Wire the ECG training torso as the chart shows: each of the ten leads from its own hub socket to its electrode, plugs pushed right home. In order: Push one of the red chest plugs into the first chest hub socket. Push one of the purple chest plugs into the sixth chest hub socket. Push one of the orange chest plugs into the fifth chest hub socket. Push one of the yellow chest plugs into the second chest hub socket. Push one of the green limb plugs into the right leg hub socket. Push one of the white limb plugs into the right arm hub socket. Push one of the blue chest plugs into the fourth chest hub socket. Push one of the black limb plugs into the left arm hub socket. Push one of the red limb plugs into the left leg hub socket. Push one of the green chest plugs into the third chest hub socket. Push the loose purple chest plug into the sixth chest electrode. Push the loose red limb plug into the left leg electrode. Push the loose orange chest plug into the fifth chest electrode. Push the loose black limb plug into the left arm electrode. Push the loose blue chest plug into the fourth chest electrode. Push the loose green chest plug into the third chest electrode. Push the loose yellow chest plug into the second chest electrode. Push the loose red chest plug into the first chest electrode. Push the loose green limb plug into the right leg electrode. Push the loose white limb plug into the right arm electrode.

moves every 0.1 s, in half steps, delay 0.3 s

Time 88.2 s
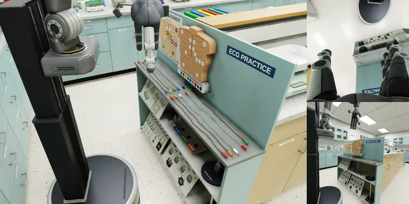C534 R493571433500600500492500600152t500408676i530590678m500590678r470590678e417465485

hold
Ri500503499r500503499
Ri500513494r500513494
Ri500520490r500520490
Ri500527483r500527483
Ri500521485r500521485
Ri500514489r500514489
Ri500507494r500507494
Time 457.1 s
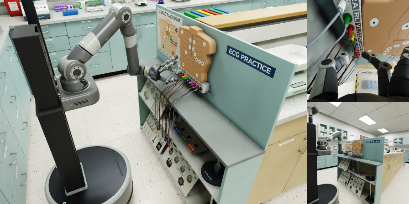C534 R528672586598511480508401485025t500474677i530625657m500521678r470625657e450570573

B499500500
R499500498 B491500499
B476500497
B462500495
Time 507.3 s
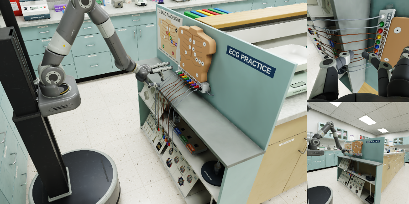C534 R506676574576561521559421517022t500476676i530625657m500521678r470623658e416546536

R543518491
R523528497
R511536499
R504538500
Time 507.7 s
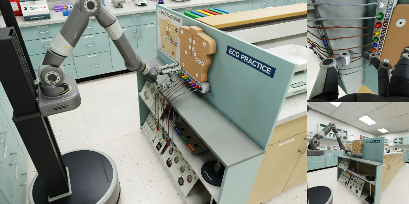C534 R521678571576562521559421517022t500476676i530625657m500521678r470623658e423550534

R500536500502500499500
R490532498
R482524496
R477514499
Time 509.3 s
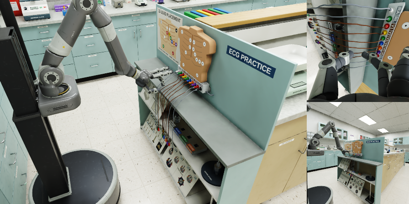C534 R501681564574562524555422531023t500476675i530625657m500521678r470623658e418546531

R479524491476472497500
R479524491476472497500
R479522491476472497500
R477522492476472497500
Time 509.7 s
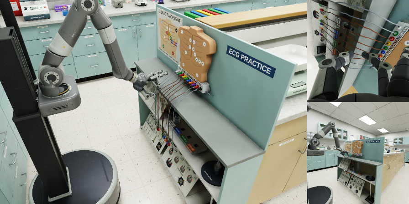C534 R496686562570565528543429556023t500476675i530625657m500521678r470623658e420547532

R477524492475472495500
R477524492475472495500
R479522491476472497500
R480526492476472497500
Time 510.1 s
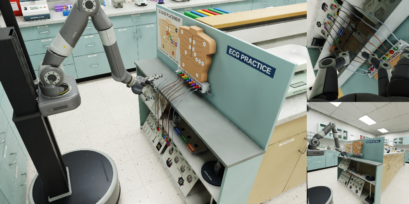C534 R491692560566569530526441577023t500476675i530625657m500521678r470623658e421549534

R481532494476472497500
R487546500477472499500e525528521
R494562505478472498500e539544527
R498576510479470500500
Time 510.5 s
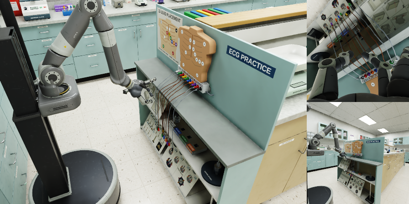C534 R486698558561573531505457590023t500476675i530625657m500521678r470623658e423551538

R499580512479468500500
R502580512479468500500
R502582512479470500500
R500582513479470500500
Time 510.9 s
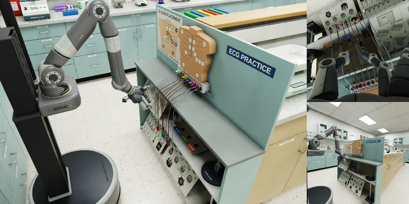C534 R485712560555577532483473595023t500476675i530625657m500521678r470623658e433563545

R500582513481470499500
R505588513481470499500
R511596512481472499500
R517600511486478499500
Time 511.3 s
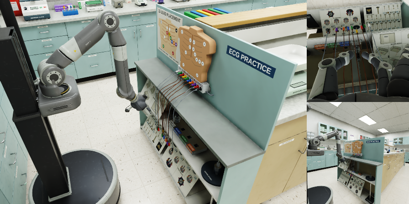C534 R485731563548582532460488591023t500476675i530625657m500521678r470623658e439579555

R520596512490484498500
R517574507495488498500
R512550505496492497500
R505524502497496499500
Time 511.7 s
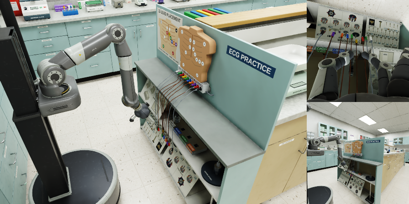C534 R488753566542585531443499582023t500476675i530625657m500521678r470623658e444600563

hold
R502498499
hold
R500500500
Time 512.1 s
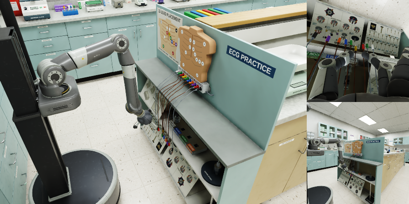C534 R490762567541586531438501579023t500476675i530625657m500521678r470623658e445607564

hold
hold
hold
R509508486
R518518470500498500500
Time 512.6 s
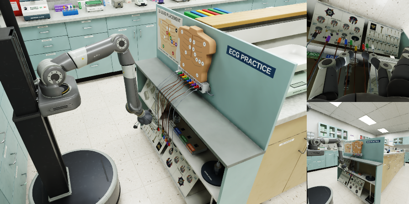C534 R490762567541586531438501579023t500476675i530625657m500521678r470623658e445607564

R530528450500496500500
R537536438502496499500
R544540429502496499500
R544544425500496500500
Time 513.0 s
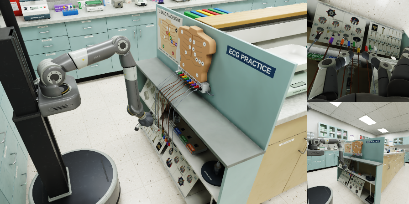C534 R494766560541586531437502578023t500476675i530625657m500521678r470623658e449611559

R543542428500496500500
R541538431500496500500
R533530447500496500500
R522520464
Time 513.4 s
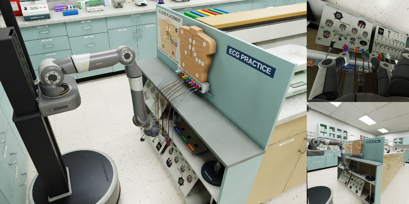C534 R504775545540586533435501576023t500476675i530625657m500521678r470623658e457622545

R511508483
R502502495499500498500
hold
hold
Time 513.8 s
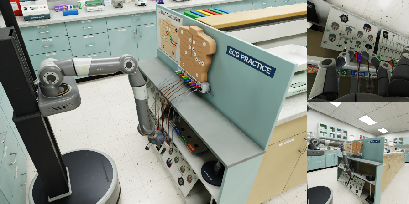C534 R509780536539586534433501575023t500476675i530625657m500521678r470623658e459628538

hold
R505498518500514500500
R508498537501526502500
R512500539501524502500
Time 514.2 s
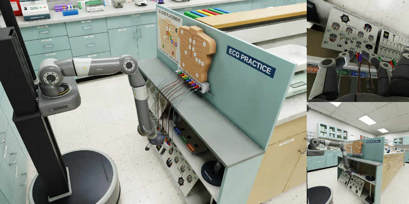C534 R509780536540585533433502575023t500476675i530625657m500521678r470623658e459628538

R518500529500516500500
R522500520
R521500518500502500500
R512500510
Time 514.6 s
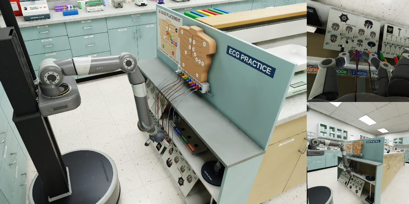C534 R512780543544586527446501584023t500476675i530625657m500521678r470623658e457627544

R504498503
hold
hold
hold
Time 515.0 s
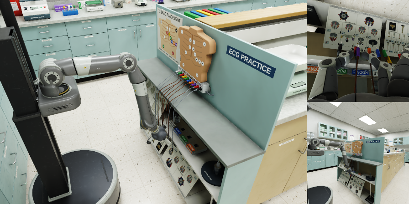C534 R515780545544586527447501585023t500476675i530625657m500521678r470623658e457627544

R503500501t500504500m500495500
R503502501499500498500
Rm500495500
R500500500t500504500m500495500
Rm500495500
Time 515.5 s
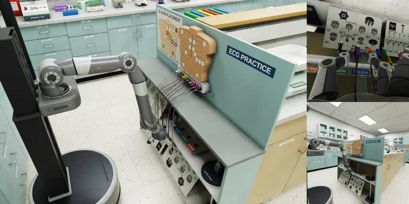C534 R515780546545585526447502585016t500479675i530625657m500518678r470623658e457628545

Rt500504501m500495500
Rt500501501m500498500
Rt500508497i500498502m500486494r500499500
Rt500517492i500495505m500472485r500496503
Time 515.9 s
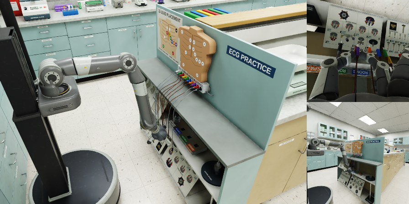C534 R516780546545585526447502585009t500481676i530625657m500514679r470623658e457628545

Rt500526487i500491507m500461477r500493506
Ri500492507m500462477r500493505
Rt500525488i500492506m500461477r500495504
Rt500525487i500492506m500461476r500495503
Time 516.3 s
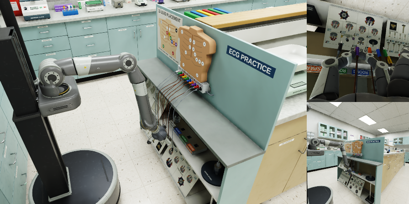C534 R516780546545585526447502585005t500483675i530619662m500511677r470616664e457628545

Rt500526487i500492505m500460476r500494504
Ri500492505m500460475
Ri500493504r500494504
Ri500493504
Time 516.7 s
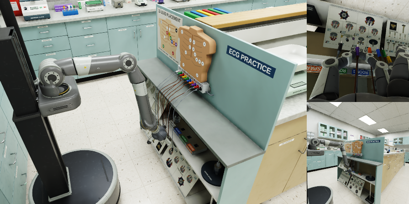C534 R516780546545585526447502585004t500484675i530610669m500511677r470609669e457628545

Ri500494503m500459475
hold
Ri500496502r500501499
hold
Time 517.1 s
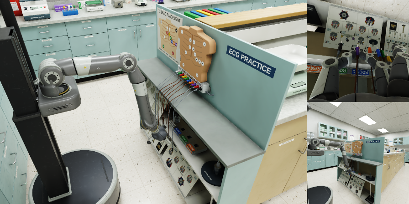C534 R516780546545585526447502585004t500484675i530601674m500511677r470604673e457628545

Ri500497501r500500499
Rr500497501
Ri500498501r500496502
Rr500494503
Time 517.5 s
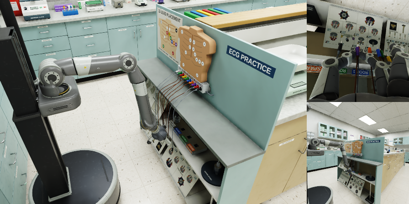C534 R516780546545585526447502585004t500484675i530597676m500511677r470604672e457628545

hold
hold
Ri500499500r500497501
hold
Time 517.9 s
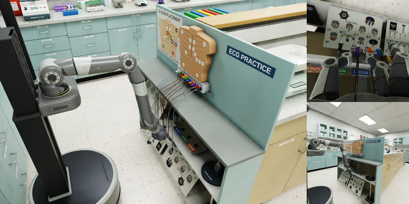C534 R516780546545585526447502585004t500484675i530595676m500511677r470598675e457628545

hold
hold
hold
hold
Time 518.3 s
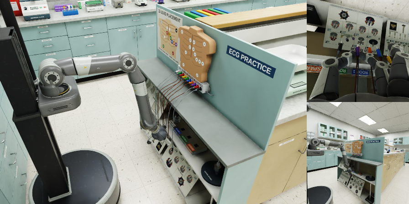C534 R516780546545585526447502585004t500484675i530594676m500511677r470595676e457628545

R484492490
R465482480
R449460480504504498500
R440442484507510496500
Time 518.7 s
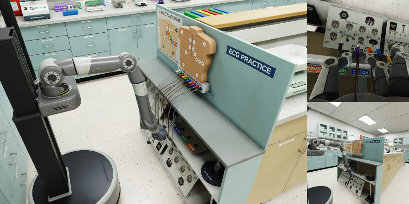C534 R514780545545585526447502585004t500484675i530594676m500511677r470595676e457627545

R438426499510516497500
R442414515512518496500
R447410523513520495500
R449410524513522495500
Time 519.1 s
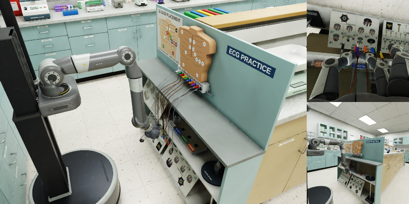C534 R500765542549583527455498589004t500484675i530594676m500511677r470595676e456614547

R454410524517524493500
R459410526520524492500
R474418523522526491500
R486428521524526490500
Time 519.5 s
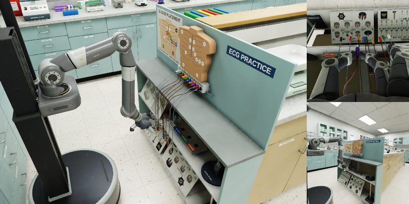C534 R490747547556578526469490595004t500484675i530594676m500511677r470595676e451596548

R495436521526524489500
R501440520526524489500
R501444520526524489500
R501444520525524487500
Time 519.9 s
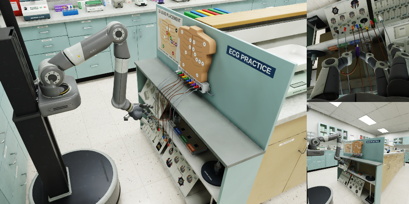C534 R486730551567569527486475596004t500484675i530594676m500511677r470595676e448585545

R503444519525524487500
R503444519527524488500
R502444517527526488500
R505444518525526487500
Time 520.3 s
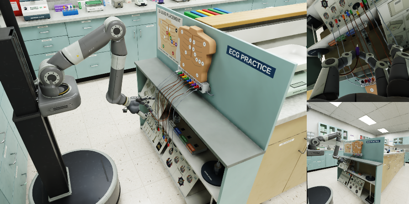C534 R487717555577558526501458591004t500484675i530594676m500511677r470595676e446579541

R504446520525524487500
R504444520525524487500
R503442519527526486500
R505440518527524486500
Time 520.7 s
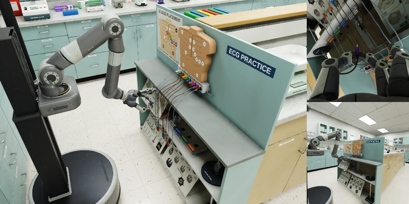C534 R487705559586547520513441580004t500484675i530594676m500511677r470595676e444575540

R512438514527522488500
R519436506527522488500
R526430498529520487500e481468481
R532428492530518489500e481464472
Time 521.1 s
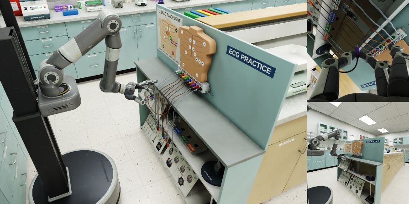C534 R489691562593536512521425563004t500484675i530594676m500511677r470595676e440570540

R537426485532516488500e477460469
R539426484532514488500e475462470
R539426484532514488500e473462469
R541426483532514488500e472464472
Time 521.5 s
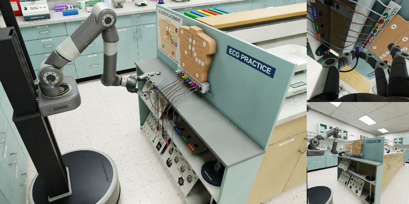C534 R496675560597525505521411540004t500484675i530594676m500511677r470595676e435561535

R541426483530514489500e468466474
R541424483529514487500e469468476
R544426481531516486500
R552428482530514489500
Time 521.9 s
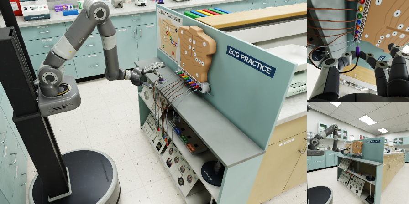C534 R505658556599516500516402515004t500484675i530594676m500511677r470595676e428553528

R562438485525512491500
R572450487520510492500
R580468489514506493500
R581480491508502494500
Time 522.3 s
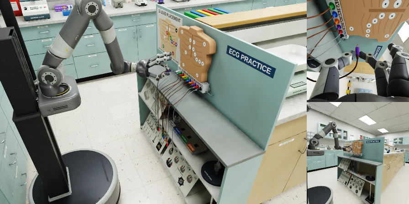C534 R516643552599509492508401492004t500484675i530594676m500511677r470595676e422547524

R581486491504502495500e528520485
R579490492e528522485
R574496495502500499500e528522492
R567498499e527522495
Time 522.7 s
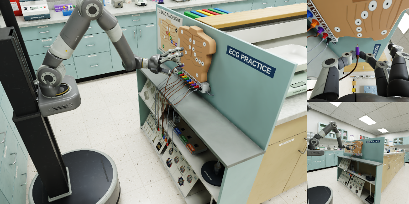C534 R535637550599505488503401483004t500484675i530594676m500511677r470595676e427550521

R552500504
R539502509
R520502508
hold
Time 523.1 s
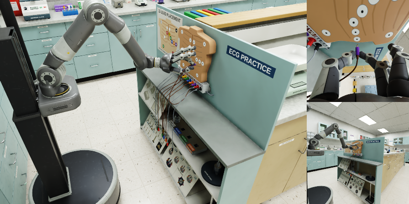C534 R550636549599505488502402482004t500484675i530594676m500511677r470595676e433555520

hold
hold
hold
Ri500508496r500509496
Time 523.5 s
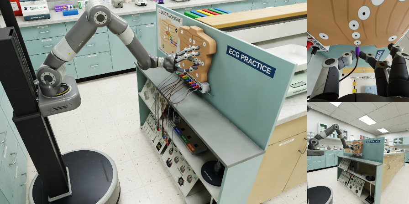C534 R552636550599505488502402482004t500484675i530594676m500511677r470595676e434556521

Ri500517491r500517491
Ri500517490r500517490
Ri500516489r500516489
Ri500515488r500515488
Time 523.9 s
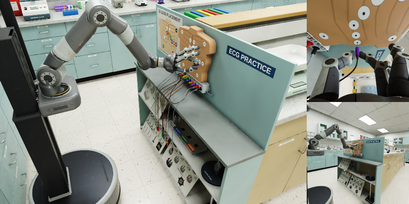C534 R552636550599505488503402482004t500484675i530602673m500511677r470603672e434556521

Rr500513490
Ri500507495
hold
hold
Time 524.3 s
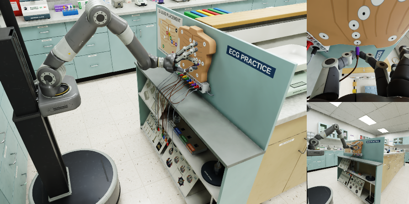C534 R552636550599505488503402482004t500484675i530621659m500511677r470623659e434556521

R503498501
R506498503
R509500504
R509500504
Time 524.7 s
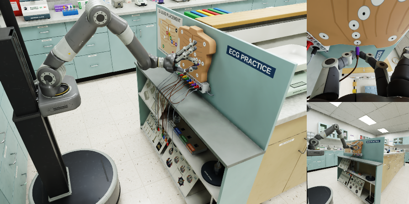C534 R552636550599505488503402482004t500484675i530624657m500511677r470626656e434556521

R511500503
R511498503
R509500504
R507500505
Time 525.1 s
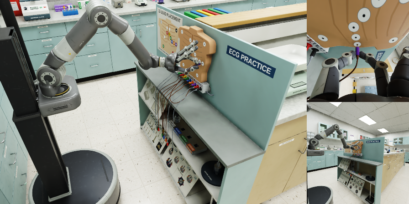C534 R555636551599505488503402482004t500484675i530624657m500511677r470626656e435558521

hold
hold
hold
hold
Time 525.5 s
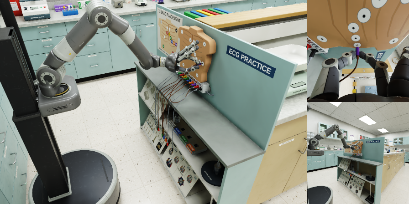C534 R555636551599505488503402483004t500484675i530624657m500511677r470626656e435558521

R506500503
R501500502
R497500499
R496500497502496499500
R495500496501492497500
R497500495501490497500
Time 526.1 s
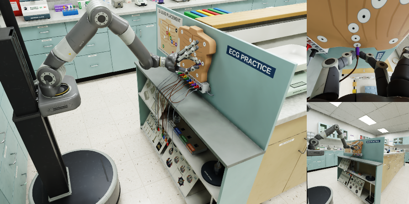C534 R555636552599505488503402482004t500484675i530624657m500511677r470626656e435557521

R496500497499488498500
R499500498500490500500
R504498500
R509500504
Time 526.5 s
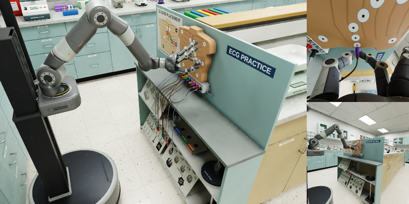C534 R554636551600503496502402482004t500484675i530624657m500511677r470626656e434557519

R512500505
R508500503
hold
hold
